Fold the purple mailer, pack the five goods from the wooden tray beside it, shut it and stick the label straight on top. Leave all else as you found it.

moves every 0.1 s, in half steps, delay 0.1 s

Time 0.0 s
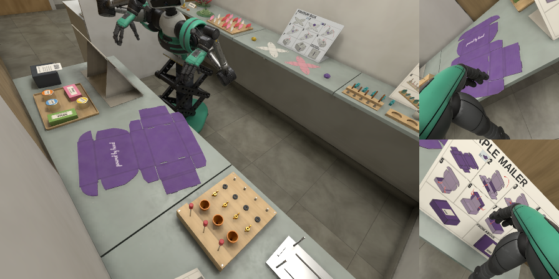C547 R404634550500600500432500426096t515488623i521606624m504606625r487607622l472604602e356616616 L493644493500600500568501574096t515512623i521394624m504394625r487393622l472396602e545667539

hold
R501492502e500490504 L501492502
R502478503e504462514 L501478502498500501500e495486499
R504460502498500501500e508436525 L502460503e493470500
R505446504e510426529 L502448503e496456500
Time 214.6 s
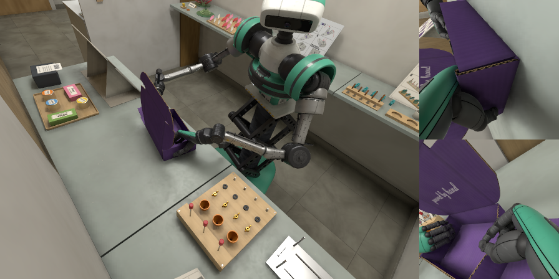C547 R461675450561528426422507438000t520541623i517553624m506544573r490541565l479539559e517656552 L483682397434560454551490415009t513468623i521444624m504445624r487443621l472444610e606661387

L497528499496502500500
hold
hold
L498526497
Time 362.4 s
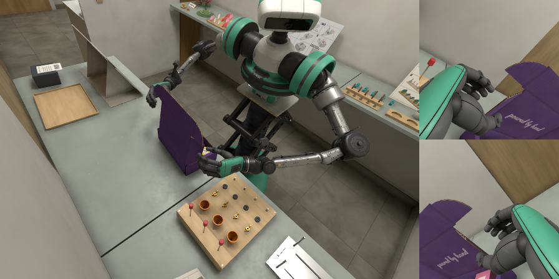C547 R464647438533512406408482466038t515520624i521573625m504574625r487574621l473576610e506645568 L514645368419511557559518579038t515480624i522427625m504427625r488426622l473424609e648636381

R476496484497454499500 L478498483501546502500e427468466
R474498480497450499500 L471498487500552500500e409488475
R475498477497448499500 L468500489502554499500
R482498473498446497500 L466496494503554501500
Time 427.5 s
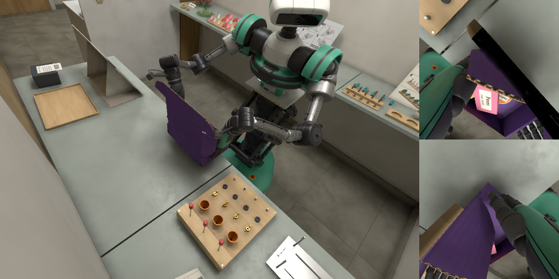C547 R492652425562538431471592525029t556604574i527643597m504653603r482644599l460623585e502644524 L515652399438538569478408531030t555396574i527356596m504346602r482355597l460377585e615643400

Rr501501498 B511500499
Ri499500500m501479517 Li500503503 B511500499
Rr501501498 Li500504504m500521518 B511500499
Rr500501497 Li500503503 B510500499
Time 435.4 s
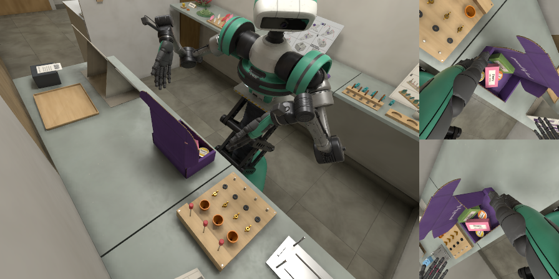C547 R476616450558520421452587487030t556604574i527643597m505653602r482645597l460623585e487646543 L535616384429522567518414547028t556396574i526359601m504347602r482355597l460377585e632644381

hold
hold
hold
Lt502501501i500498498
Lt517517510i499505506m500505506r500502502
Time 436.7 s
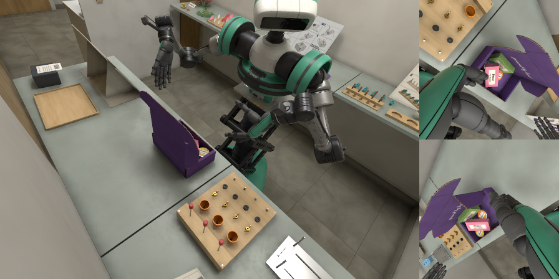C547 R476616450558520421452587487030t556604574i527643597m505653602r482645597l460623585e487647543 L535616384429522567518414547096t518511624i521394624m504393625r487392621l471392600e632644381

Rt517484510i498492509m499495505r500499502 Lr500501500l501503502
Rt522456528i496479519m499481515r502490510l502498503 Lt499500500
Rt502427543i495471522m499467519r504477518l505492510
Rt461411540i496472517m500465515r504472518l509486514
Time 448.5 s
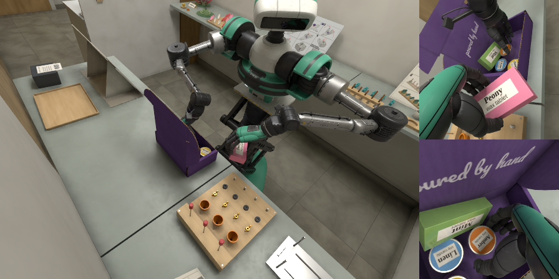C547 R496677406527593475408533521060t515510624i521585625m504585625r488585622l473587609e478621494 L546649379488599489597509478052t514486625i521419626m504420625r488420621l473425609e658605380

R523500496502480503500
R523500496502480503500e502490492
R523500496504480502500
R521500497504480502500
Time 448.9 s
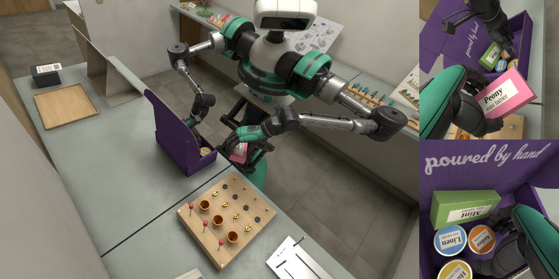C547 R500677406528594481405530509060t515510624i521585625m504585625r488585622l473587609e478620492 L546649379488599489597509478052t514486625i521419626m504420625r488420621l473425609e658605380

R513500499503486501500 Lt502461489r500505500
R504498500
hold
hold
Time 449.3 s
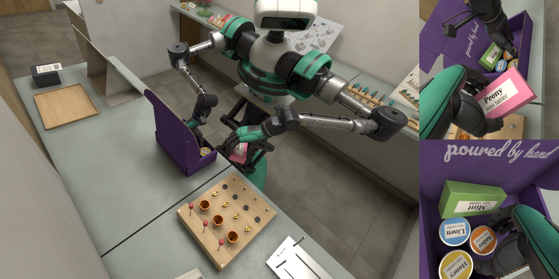C547 R503677406529595485404529501060t515510624i521585625m504585625r488585622l473587609e479619491 L546650379488599489597509478052t515486625i521419626m504419625r488420622l473425609e658605380

hold
R497476502t500506500i500494500m500495500r500495500l500494500 L512498488500502500500
R492454502498498501500t500511500i500488500m500489500r500489500l500488500 L524498477
R491446501500490507500t500512500i500488500m500488500r500488500l500488500 L529498471500504500500
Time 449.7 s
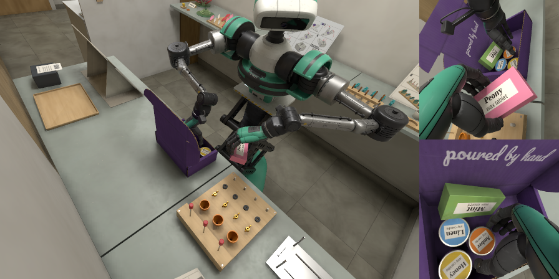C547 R502674406529594484404529501054t515513625i521581625m504582625r488582622l473583609e479619492 L547649378488599489597509478052t515486625i521419626m504419625r488420622l473425609e659605381

R495454496504482514500t500511500i500488500m500489500r500488500l500488500 L529500471
R498464489505470520500t500510500i500488500m500489500r500488500l500488500 L529500471500504500500
R501472486506462526500t500510500i500490500m500490500r500493500l500495500e503466485 L528500472
R503476485506460529500t500504500i500495500m500496500r500494500l500496500e504466484 L518498483
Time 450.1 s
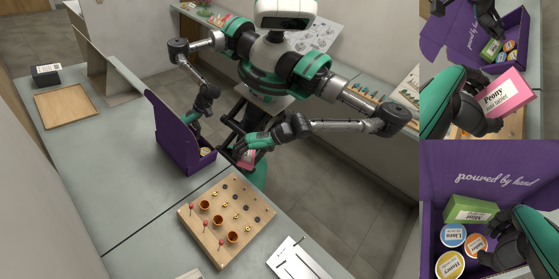C547 R501665404518598492403516482021t515528625i521564625m504565625r488565622l472566609e478611490 L554650371488599489596509475052t515486625i521419626m504419625r488420622l473425609e664603385

R503478485504460530500t500504500i500498500m500497500l500498500e505470485
R504482484503460528500t500508498i500495499e504474491
R507488484501460530500t500502500i500499500
R510502482492462530500t500507498i500497499m500499500
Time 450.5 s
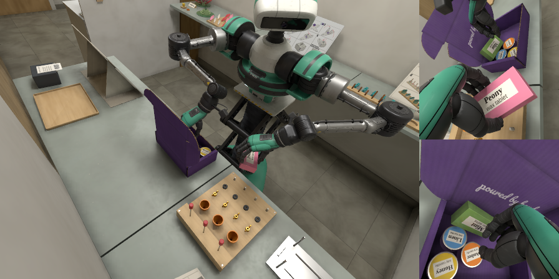C547 R501661401501600497409499458012t515534624i521559625m504562625r488562622l472564609e479607488 L555649370488599489596509475052t515486625i521419626m504419625r488420622l473425609e665603385

R514514480484466528500t500498500i500502500
R515524482480468526500
R514528480479470524500t500496501
R511532480481472523500
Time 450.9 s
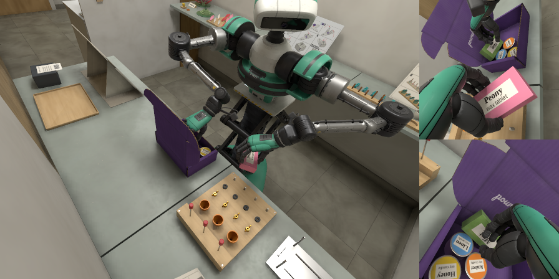C547 R503665397482597484425476438013t515534624i521561625m504562625r488562622l472564609e479606488 L555650370488599489596509475052t515486625i521419626m504419625r488420622l473425609e665603385

R508532482483476519500e500510500
R505528488491484512500
R500520493496494505500
R498516497
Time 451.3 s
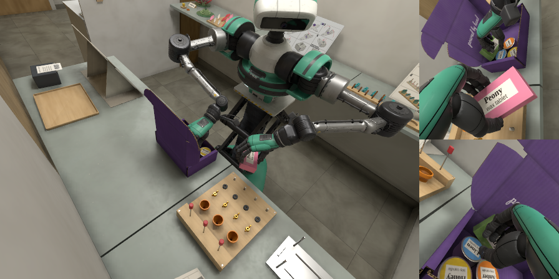C547 R504671393475593472438462431014t515532624i521561625m504562625r488562622l472564609e479609487 L555650370488599489596509475052t515486625i521419626m504419625r488420622l473425609e665603385

R496512498
R495506496
R493502492
R490500492
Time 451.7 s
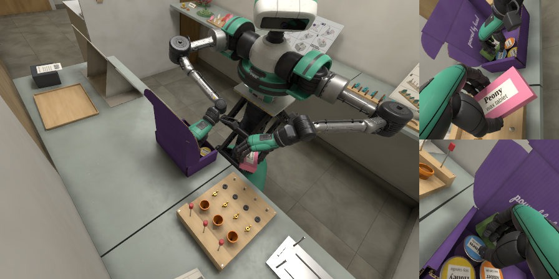C547 R503673392475593472438462431014t515532624i521561625m504561625r488562622l472564609e480611487 L555649370488599489596509475052t515486625i521419626m504419625r488420622l473425609e665603385

R489500493m500501501
R488500491m500502501
R491498493
R505496504
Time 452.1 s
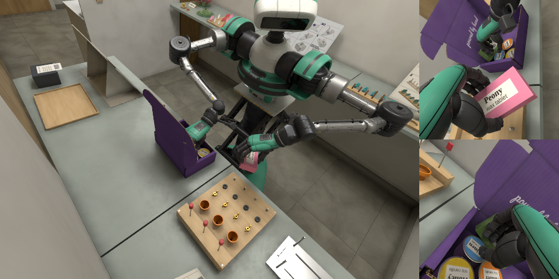C547 R501673390475593472438462431014t515532624i521561625m504560625r488562622l472564609e480611487 L555649370488599489596509475052t515486625i521419626m504419625r488420622l473425609e665603385

R515492514
R514494512 Lt503462489
hold
hold
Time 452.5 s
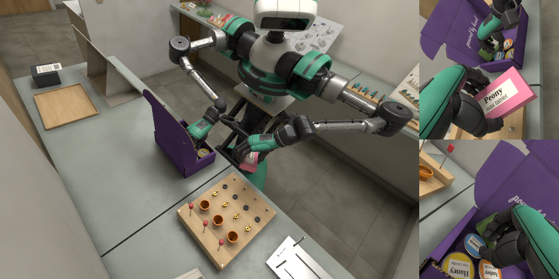C547 R503672392475592472438462431014t515532624i521561625m504562625r488562622l472564609e479611487 L555649370488599489596509475052t515486625i521419626m504420625r488420622l473425609e665603385

hold
hold
R495482519504502495500e490480515
R486468539509502492500
R472470551511498491500
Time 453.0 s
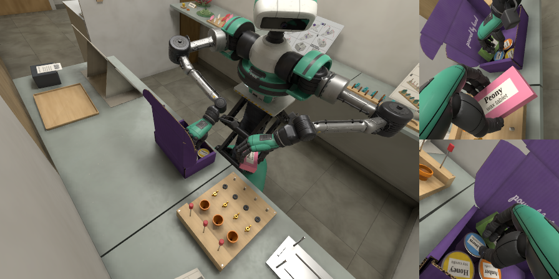C547 R503671393476593473437464431014t515532624i521561625m504562625r488562622l472564609e479609488 L555650370488599489596509475052t515486625i521419626m504420625r488420622l473425609e665603385

R464488556512494488500
R459504557512492488500e474484571
R462514550513494490500
R477528532508496493500
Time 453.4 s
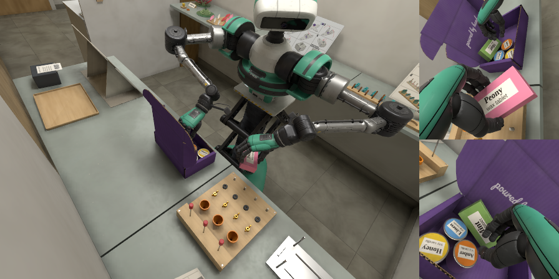C547 R495668406484597481437475426014t515532624i521561625m504562625r488562622l472564609e472604505 L555650370488599489596509475052t515486625i521419626m504420625r488420622l473425609e665604385

R492538514
R500530504502500499500
hold
hold
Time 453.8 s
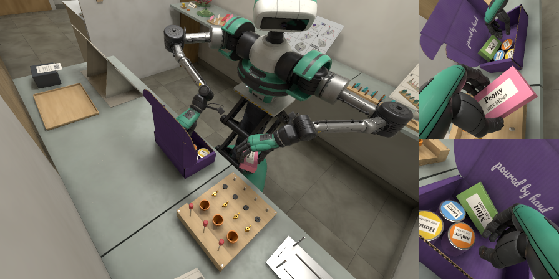C547 R493674409487598483438479425014t515532624i521561625m504562625r488562622l472564609e472607506 L555649370488599489596509475052t515486625i521419626m504420625r488420622l473425609e665604385

hold
R497512495498502504500
R492524491492504507500
R490532487491504508500
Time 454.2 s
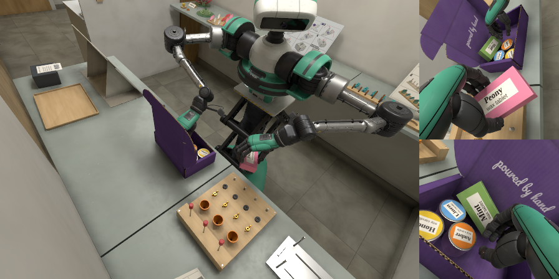C547 R492677408484597482437476426014t515532624i521561625m504562625r488562622l472564609e472609505 L555649370488599489596509475052t515486625i521419626m504420625r488420622l473425609e665604385

R488528488491504508500e507518484
R491518489491504508500 Lt501462489r501506499
R492506491491504508500
R494504494491506508500
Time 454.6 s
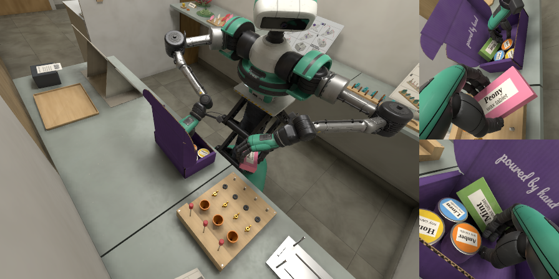C547 R490681405479595477437469429014t515532624i521561625m504562625r488562622l472564609e473612503 L555649370488599489596509475052t515486625i521419626m504420625r488420622l473425609e665603385

R491502493491506508500
R490502492492506507500m500501500
R490502492494504506500
R491502493494504506500
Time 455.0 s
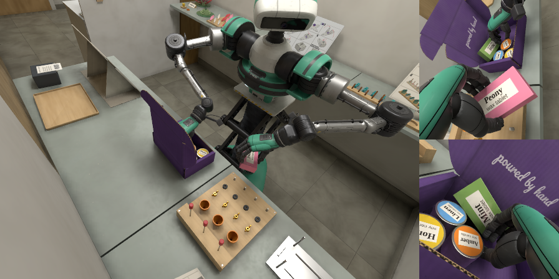C547 R489681404473592472436461434014t515532624i521561625m504560625r488562622l472564609e474614502 L555649370488599489596509475052t515486625i521419626m504420625r488420622l473425609e665603385

R492500495496504505500
R495500496498504504500
hold
Rm499502501
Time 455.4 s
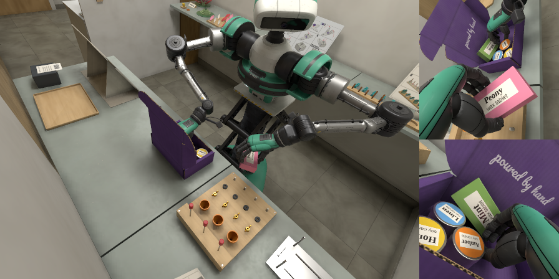C547 R487681403470591470435458437014t515532624i521561625m504560625r488562622l472564609e474616500 L555649370488599489596509475052t515486625i521419626m504420625r488420622l473425609e665603385

hold
Rt500497500i500504500m499506501r500503500l500503500
R500500504502498496500t500490500i500509501m500513501r500509500l500509500
R503498510508494493500t500482499i500514500m500518500r500510500l500512500
R503496512509494492500t500481500i500516500m501522499r500514500l500516500
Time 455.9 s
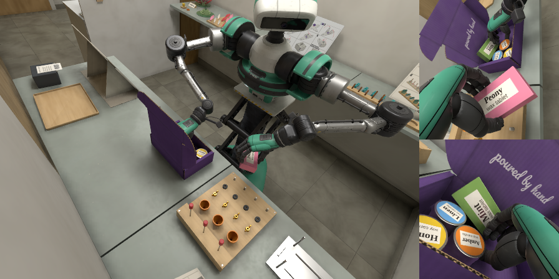C547 R487681403471591471435459435027t515526624i521567625m503568625r488568622l472570609e474616501 L555650370488599489596509475052t515487625i521419626m504420625r488420622l473425609e665603385

R503496512508496490500t500483500i500517500m501525498r500513500l500517500
R504498507508498490500m501523497r500513500
R505498504509500492500m500516498r500509500e499486498
R504496502508502493500t500496500l500501500
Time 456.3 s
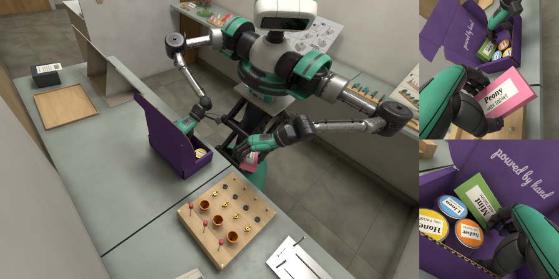C547 R488681406478595477435468431065t515509624i521586626m505592623r488584622l472589609e473614503 L555649370488599489596509475052t515486625i521419626m504420625r488420622l473425609e665603385

R505496504507502491500m500508500
R505498504508504490500m500505501
R505498504509504492500t501497499m500502501
R505500504508502493500m499499501
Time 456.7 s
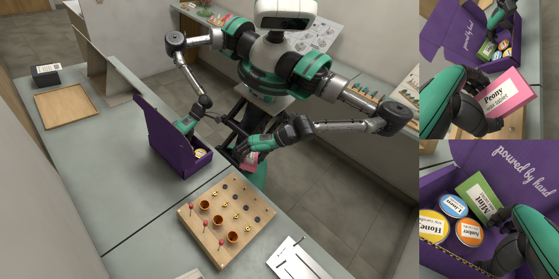C547 R490681406483597482432475431071t515507625i521587626m505598624r488587622l472590609e473612503 L555649370488599489596509475052t515486625i521419626m504420625r488420622l473425609e665603385

R505500501506502494500m499496501
R505500501506502494500t500498500m499495501
R506498503506502494500m500493501 Lt500462489l501500500
R505496504506502494500m500494501
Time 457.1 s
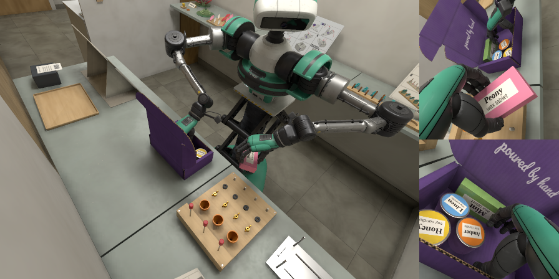C547 R491681407488598488429483431070t515505624i521587626m504592625r488587622l472590609e473611502 L555650370488599489596509475052t515487625i521419626m504420625r488420622l473425609e665603385

R505496504504500495500m500495500
R504498502504500495500t500500501
R504498502
R504498502503500498500t500501500
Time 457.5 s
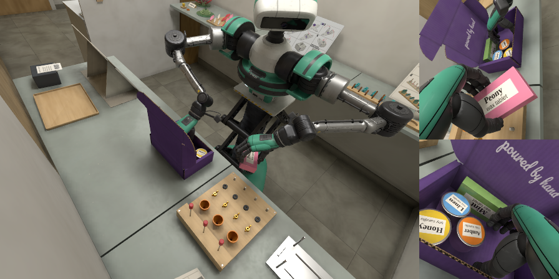C547 R492681408491599491429487431067t515505625i521587626m504587625r488587622l472590609e473611502 L555650370488599489596509475052t515487624i521420626m504420625r488420622l474425609e665603385

R502498503503500498500
hold
R501498502501500497500
hold
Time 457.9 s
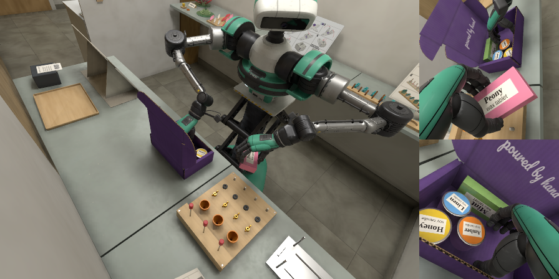C547 R492681408492599493428489431065t515507625i521587626m504587625r488587622l472590609e473610502 L555650370488599489596509475052t515487624i521420626m504420625r488420622l474425609e665603385

R501498502500500500500
hold
R501494502
R498470504497500502500t499499499e498478504 Lt502461489i500522496r500505499l499501500
R496440505496500505500
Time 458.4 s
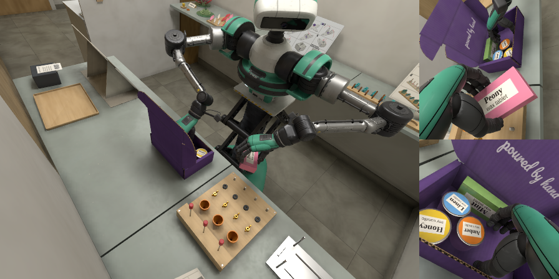C547 R492680408492599493428489431065t515507625i521587626m504587625r488587622l472590609e473610502 L555650370488599489596509475052t515487624i521420626m504420625r488420622l473425609e665603385

R494424506494500506500
R490422511494498506500 Ll500499500
R482424532491490508500t500500501
R470428555486480511500e487470600 L495500503500504500500
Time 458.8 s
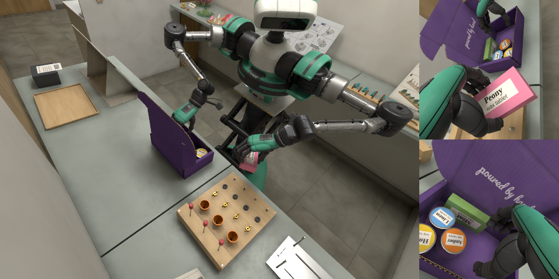C547 R489662411488598487431482430066t515506624i521587626m504587625r488587622l472590609e471602510 L555650370488599489596509475052t515487624i522420626m504420625r488420622l473425609e665603385

R457436581482470513500e493478650 L475498517499516498500
R448444598481464516500e511494684 L454496529496530498500
R445450604481458518500e538512703 L442496536495538496500
R445454600480456521500e565520689 L440496536495538496500
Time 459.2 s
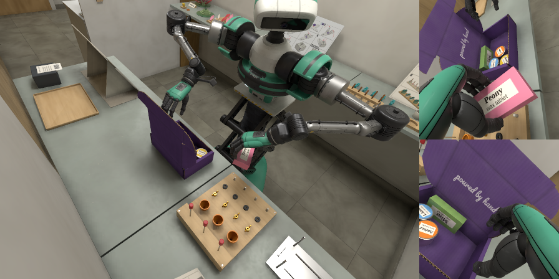C547 R481651427483594472449467420066t515506625i521587626m504587625r488587622l472590609e471599535 L549649374488599489592507461052t515487624i522420626m504420625r488420622l473425609e660605381

R448464582485454525500 L441496534495538496500
R456478563489454529500 L446498534497536495500e424504466
R462488541492460530500 L450498529498534497500
R466494529494466529500 L452496526497530499500
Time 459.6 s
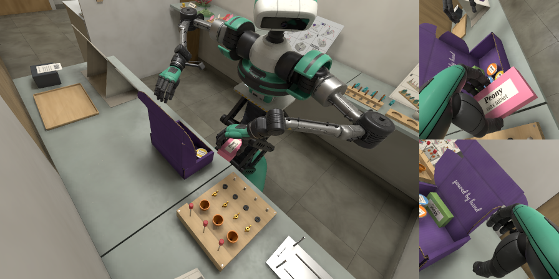C547 R471644442477587456485452413066t515506625i521587626m504587625r488587622l472590609e484604567 L537649381488599490578503438052t515487624i522420626m504420625r488420622l473425609e644607373

R469498523496472525500 L459496524497526499500
R474498520495476519500 L468496521499520498500
R480498517496480514500 L475498517499516498500
R479496515497482511500 L478498513499514498500
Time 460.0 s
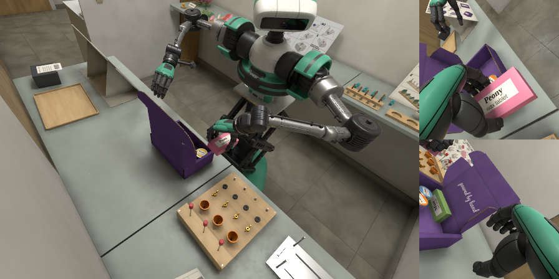C547 R465643446473581448510449415066t515506625i521587626m504587625r488587622l472590609e490606574 L528648386488599491566501425052t515487624i522420626m504420625r488420622l473425609e632608369

R480496514497482511500 L478498513497516499500
R480496514498484504500 L471498517497518499500
R481496511499492479500 L452498528498526497500
R482494508500500456500 L433498540498528497500e405496500
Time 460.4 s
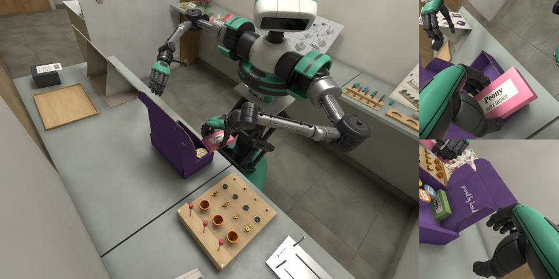C547 R461643449477579444521448417066t515506625i521587626m504587625r488587622l472590609e491607575 L523649389488599491556499417052t515487624i522420626m504420625r488420622l473425609e623608368

R484494505501504446500 L417502549499520498500e402496507
R488496503503508442500 L412504552500506500500e408500513
R491498501504510444500 L412506552504492502500e421502516
R492498502504510444500 L416508550505480504500
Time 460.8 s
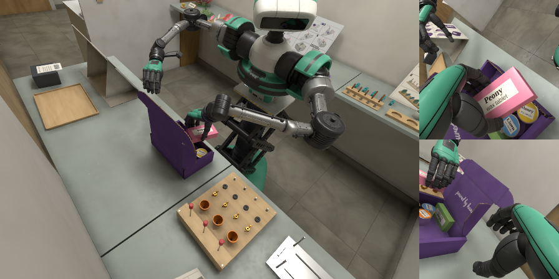C547 R458642450507584445496446416066t515506625i521587626m504587625r488587622l472590609e489605573 L505649399489599492546498411052t515487624i522420626m504420625r488420622l473425609e603608370

R492498502504510444500 L416508550506472506500
R490500503504510444500 L419516548506472506500
R489502502504510444500 L432530538506478503500
R489502502504510444500 L449544523506484503500
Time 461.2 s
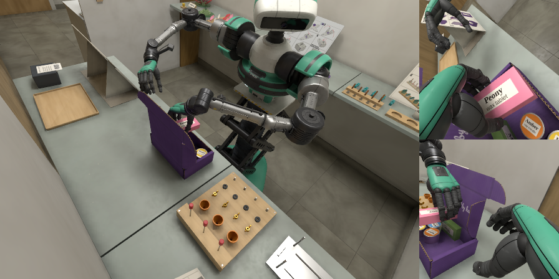C547 R458642450536577447470455416066t515506625i521587626m504587625r488587622l472590609e486605570 L488652409487599494561503421052t515487624i522420626m504420625r488420622l473425609e589609374

R492502502504510444500 L468554509507490500500t503461489l501500500e478522513
R493502504505510446500 L485552502505496501500
R493502504505510449500 L495532499
R492502502504508451500
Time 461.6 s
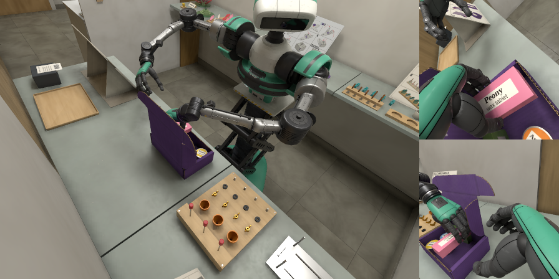C547 R457641451560559445449475418066t515506625i521587626m504587625r488587622l472590609e484605567 L482663412488599498565506424052t515487625i522419626m504420625r488420621l474425609e583613377

R493504504504508451500
R493506504504510451500
R495502503502508464500
R499500503502502483500
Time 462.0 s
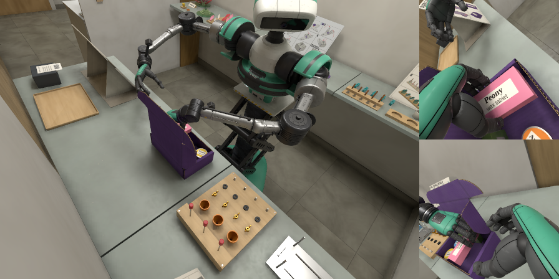C547 R456642451573537442439497421066t515506625i521587626m504587625r488587622l472590609e483609566 L482663411487599498565507424052t515487625i522419626m504420625r488420621l474425609e583614377

hold
R502498499
hold
hold
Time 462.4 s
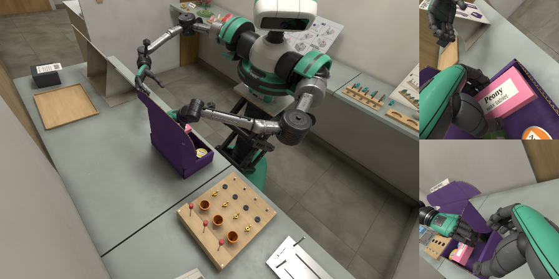C547 R456641451574534442439500421066t515506625i521587626m504587625r488587622l472590609e483610565 L482663411487599498565507424052t515487625i522419626m504420625r488420621l474425609e583614377

L500516500501500497500
L497534499l499501500
R500500500 L497546499502500496500
L497544499502500496500
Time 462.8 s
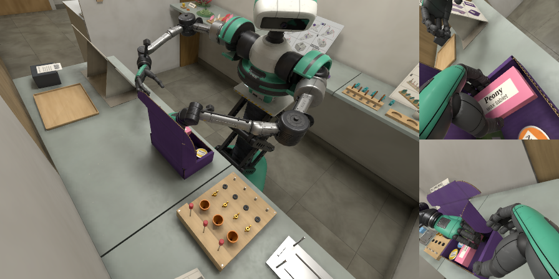C547 R456641451574534442439500421066t515506625i521587626m504587625r488587622l472590609e483610565 L481668411489599498565506424052t515487625i522419626m504420625r488420621l473426609e582616378

L498544501l500499500
L497540499498500497500
L498534501497500495500
L498524501494500494500e486496508
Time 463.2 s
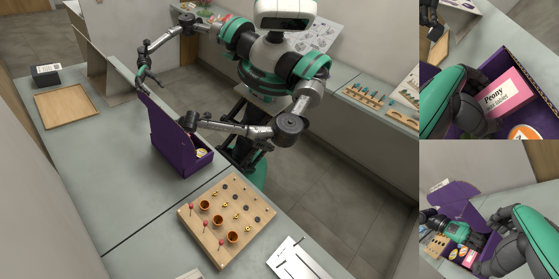C547 R456641451574534442439500421066t515506625i521587626m504587625r488587622l472590609e483610565 L481677411492600498565504425052t515487625i522419626m504420625r488420621l473425609e581621380

L499518503492500495500
L499516503492500495500
L498512504495500496500
hold
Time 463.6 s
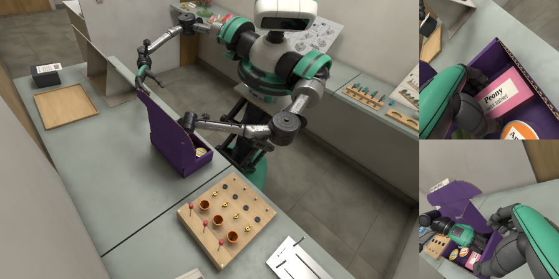C547 R456641451574534442439500421066t515506625i521587626m504587625r488587622l472590609e483610565 L481681411495600494565499424052t515487625i522419626m504420625r488420621l473425609e578620382

hold
hold
Lt501480497i499511499m500507499r500503500
Lt500501500i500501500m500501500r500501500
Li500499500m500499500r500499500l500499500
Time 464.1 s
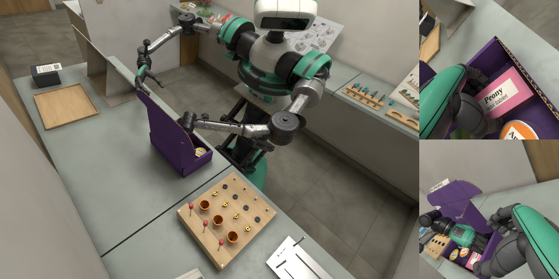C547 R456641451574534442439500421066t515506625i521587626m504587625r488587622l472590609e483610565 L481681411496600494565498424053t515487625i521419626m504419625r488420622l473425609e577620382

Lt500501500i500498500m500498500r500498500l500498500
Lt500500499i500497500m500497500r500497500l500497500
Lt500501500i500497500m500497500r500496500l500497500
Lt500507500i500494500m500492500r500493500l500489500
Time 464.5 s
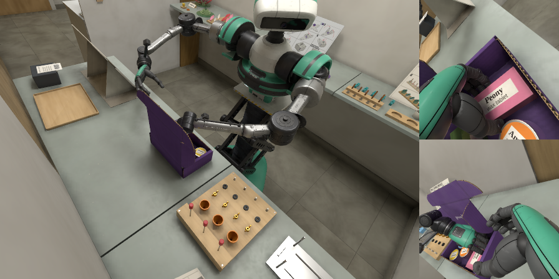C547 R456641451574534442439500421066t515506625i521587626m504587625r488587622l472590609e483610565 L481682411496600494565498424058t516490624i521416626m504418626r488418622l473423609e577620382

Lt500505500i500496500m500491499r500496500l500492501
Lt500502500i500499500m500491499
Lm500494499l500497500
hold
